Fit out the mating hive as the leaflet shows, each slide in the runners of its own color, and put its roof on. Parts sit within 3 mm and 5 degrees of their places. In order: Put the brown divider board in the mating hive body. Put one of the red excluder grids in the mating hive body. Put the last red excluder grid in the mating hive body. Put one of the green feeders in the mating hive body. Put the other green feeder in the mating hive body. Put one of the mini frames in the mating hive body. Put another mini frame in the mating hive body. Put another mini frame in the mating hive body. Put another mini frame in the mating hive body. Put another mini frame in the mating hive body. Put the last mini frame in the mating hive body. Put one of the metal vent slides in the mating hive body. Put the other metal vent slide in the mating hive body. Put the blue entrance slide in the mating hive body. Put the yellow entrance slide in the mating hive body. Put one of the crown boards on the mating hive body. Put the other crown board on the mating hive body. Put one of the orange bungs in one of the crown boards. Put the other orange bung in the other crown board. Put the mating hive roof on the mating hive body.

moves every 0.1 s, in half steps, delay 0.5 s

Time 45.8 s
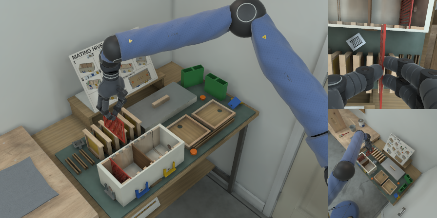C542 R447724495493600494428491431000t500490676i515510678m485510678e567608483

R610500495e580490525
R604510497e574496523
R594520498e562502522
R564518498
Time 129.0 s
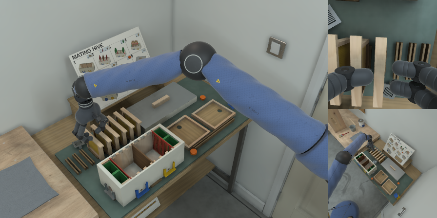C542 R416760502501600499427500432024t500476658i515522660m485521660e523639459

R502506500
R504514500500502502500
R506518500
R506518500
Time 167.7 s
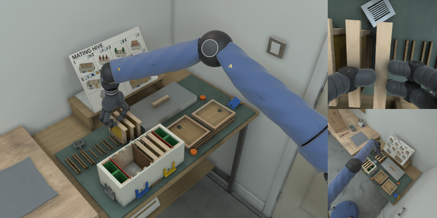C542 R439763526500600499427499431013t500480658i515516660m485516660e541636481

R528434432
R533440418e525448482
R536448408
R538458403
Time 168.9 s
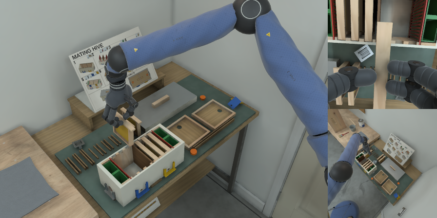C542 R455729484499600500427499431013t500481658i515516660m485516660e564605478

hold
Rt500506497
hold
R504496498
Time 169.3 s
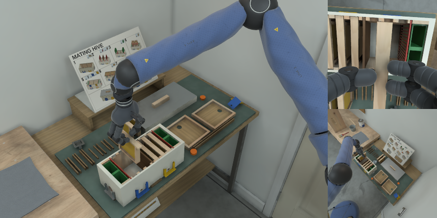C542 R462733466500600500427500431013t500481658i515516660m485516660e567604479

hold
R504496498
hold
hold
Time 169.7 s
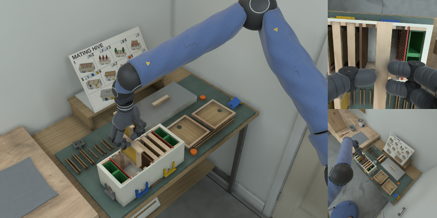C542 R462733465500600499427499431013t500481658i515516660m485516660e567604479

R502504498502500498500
R500518498504500496500
R498536496504500494500
R498550496502500494500
R502560498500500496500
R504562498498500498500e466542506
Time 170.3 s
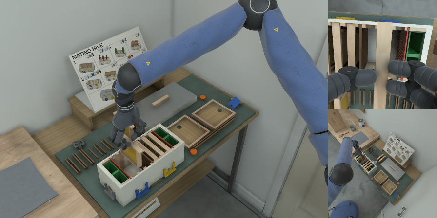C542 R462734465501600500428501431013t500481658i515516660m485516660e566604479

R506556498498500498500
R506546496498500498500
R504530498
R504520498
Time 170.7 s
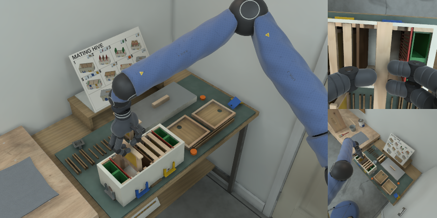C542 R461747464505600501428504431013t500481658i515516660m485516660e559609478

R502512498
R502508498
R502506500
R504504500
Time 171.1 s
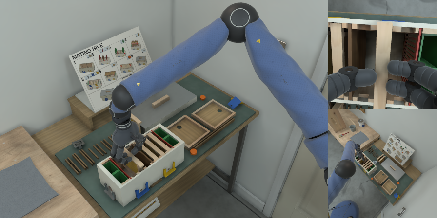C542 R462756464507600499428505431013t500481658i515516660m485516660e555615479

R502502500
R500500502
R498500504
R498498504
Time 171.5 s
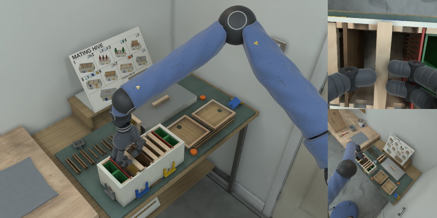C542 R462759464507600499428504431013t500481658i515516660m485516660e554617480

R500500502502500502500
R502500502504500504500
R502502500504500504500
R502504500504500504500
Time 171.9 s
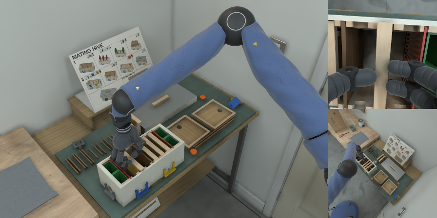C542 R461760465507600499428504431013t500481658i515516661m485516660e554618480

R504506498
R504506498
hold
hold
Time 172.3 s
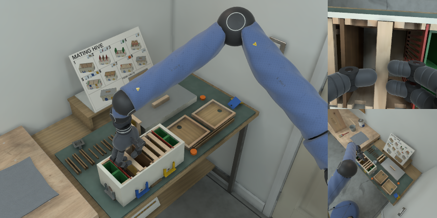C542 R461760465505600501428504431013t500481658i515516661m485516661e554618480

hold
Rt500505497i500497499m500497499
Rt500502499i500499500m500499500
R504496500t500499500i500501500m500501500
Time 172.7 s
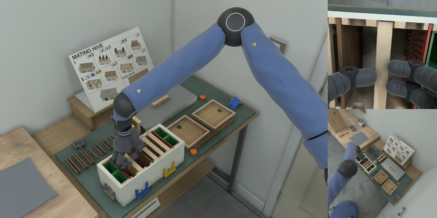C542 R461762465504600502428505431013t500481658i515516660m485516660e554618480

Rt500497500i500502500m500502500
Rt500496500i500504500m500504500
Rt500496501i500506500m500506500
Rt500497500i500504499m500504499
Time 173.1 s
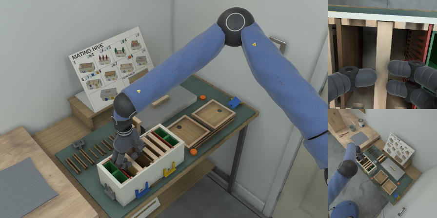C542 R461762465504600502428505431013t500481658i515516661m485516661e554618480

Rt500499500
hold
hold
hold
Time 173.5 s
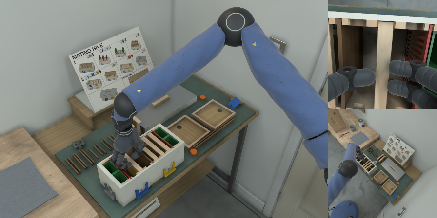C542 R461762465504600502428505431020t500478658i515520661m485520661e554618481

R504488498
R504476500
R502462504
R499454512
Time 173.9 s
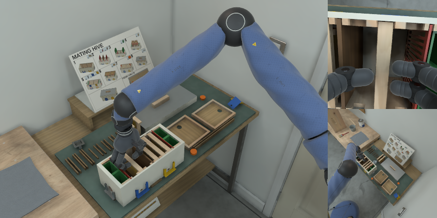C542 R461762465504600502428505431023t500477658i515522660m485522660e554618481

R496460532e504488496
R491470555498500502500e502496500
R489484577
R486494591
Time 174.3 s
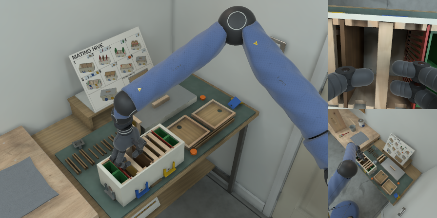C542 R461758465504600502428504431023t500477658i515522660m485522660e556616480

R484498597
R484502595500500502500
R484506595
R486508595500500502500e474536506
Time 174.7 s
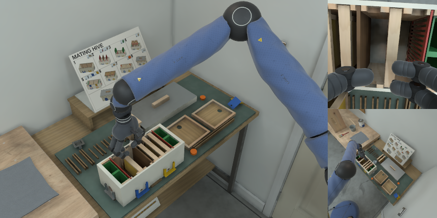C542 R459752476503600501427503431023t500477658i515522660m485522660e558614481

R484510595500500502500e470538502
R484512593e468544504
R484514595500500502500e466554506
R484514593e464556502
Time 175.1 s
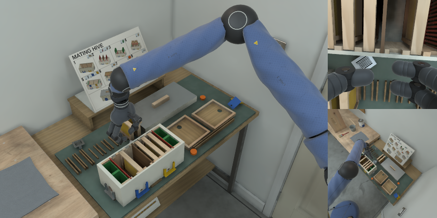C542 R454754497503600500428502431023t500477658i515522660m485522660e556619483

R485514587500500504500e460556501
R489514573e464556502
R497508544
R501500514
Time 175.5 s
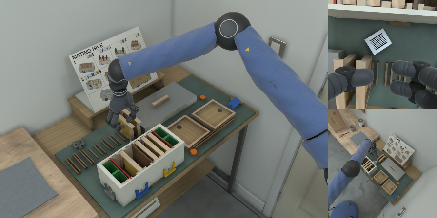C542 R450757518502600499428501431023t500477658i515522660m485522660e551626484

hold
hold
R504504498
R502514498
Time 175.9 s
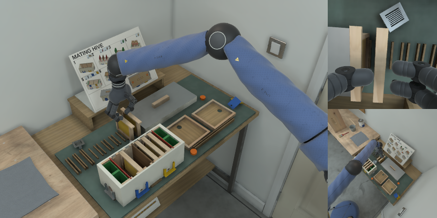C542 R447761533501600498427500431023t500477658i515522660m485522660e546634484

R504520498502502500500
R504520496
R504518496
R504516498
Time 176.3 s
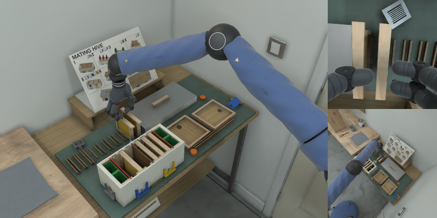C542 R447761533500600499428500431023t500477658i515522660m485522660e546634485

R504512498
R504506498
R504500498
R504498498
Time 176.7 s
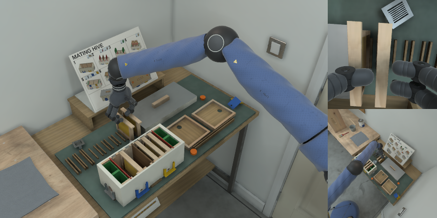C542 R447766533501600500427500432023t500477658i515522660m485522660e545637485

hold
hold
Rt500505500i500496500m500496500
Ri500495500m500495500
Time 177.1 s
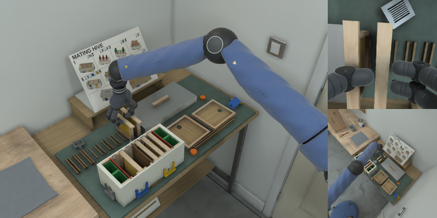C542 R447769533501600500427500432023t500477658i515522660m485522660e545638486

Rt500505500
Rt500503501i500495500m500495500
Rt500502501i500495500m500495500
Rt500498500i500499500m500499500
Rt500501498i500499498m500499498
Rt500503497i500498498m500498498
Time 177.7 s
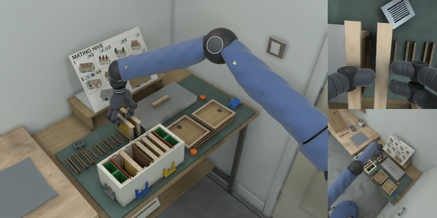C542 R447769533501600500427500432015t500481658i515518660m485518660e545638486

hold
Rt500505498i500497499m500497499
hold
Ri500496499m500496499
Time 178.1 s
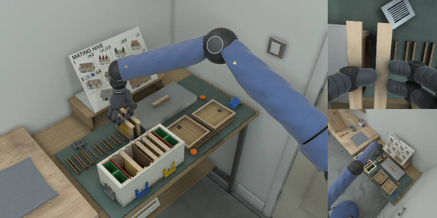C542 R447768533501600500427500432013t500481659i515516660m485516660e545638486

hold
R504492500
R504486500
R504474498
R504458498
R504432498
R504414496
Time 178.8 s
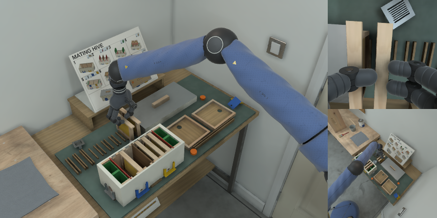C542 R447769533501600500427500432013t500481658i515516660m485516660e545638486

R507408486
R510414473
R517422455
R522430438e519450481
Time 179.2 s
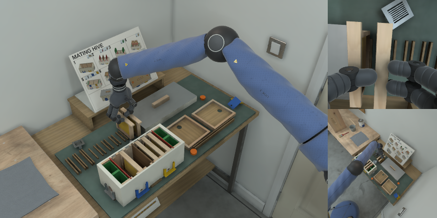C542 R447763533500600500427500432013t500481659i515516660m485516660e547634485

R529438422e525448482
R533444412
R534454404
R536464402
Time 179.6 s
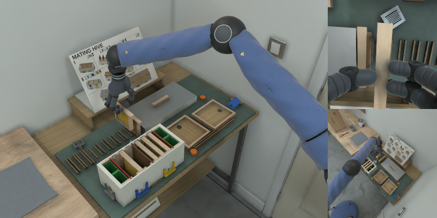C542 R448745529500600500427500432013t500481658i515516660m485516660e552622482

R538480397
R537490393e522484501
R537498393e518488501
R535502394e512494503
